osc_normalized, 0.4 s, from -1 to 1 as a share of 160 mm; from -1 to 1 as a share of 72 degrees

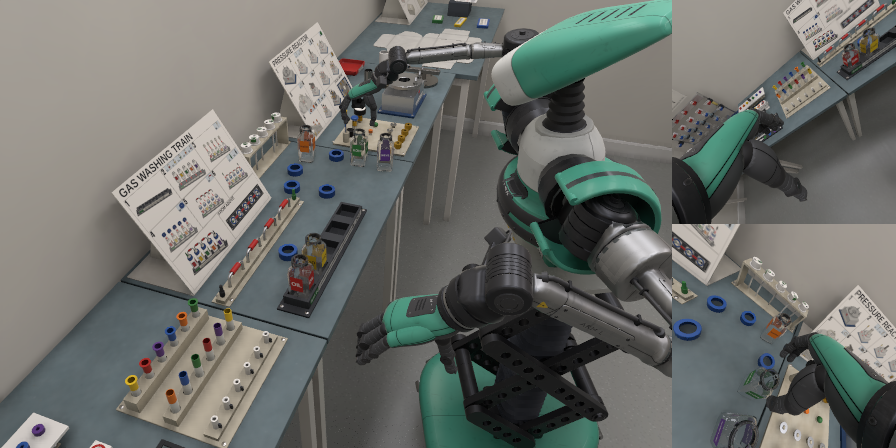R 412 -568 152, 0 0 -100, 95 -32 0, 64, tips 15 7 124, 24 86 125, 6 87 125, -10 40 66, -21 39 60. L 377 432 298, -1 0 -100, -94 34 1, 96, tips 15 12 123, 21 -106 124, 4 -106 125, -13 -107 122, -28 -104 102. Base. Camera 469 911 908, 1 -79 -62, -100 0 -2

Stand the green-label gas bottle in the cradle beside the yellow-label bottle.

[-0.002, -0.008, -0.030, 0.000, 0.000, 0.000, -0.36, 0.000, 0.000, 0.000, 0.000, 0.000, 0.000, 0.000, 0.000, 0.000, 0.000, 0.000, 0.000, 0.000, 0.000, 0.000, 0.000, 0.000, 0.000, 0.000, 0.000, 0.000, -1.00, 0.000, 0.000, 0.000, 0.000, 0.000, 0.000, 0.000, 0.000, 0.000, 0.000, 0.000, 0.000, 0.000, 0.000, 0.000, 0.000, 0.000, 0.000]
